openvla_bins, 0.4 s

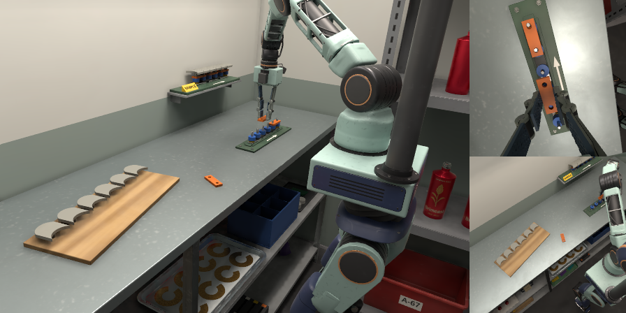R 117 -166 1538, -6 93 37, 86 23 -46, 23. Base. Camera 531, 6 -92 -38

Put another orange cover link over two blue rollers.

133 135 140 129 126 127 22 128 128 128
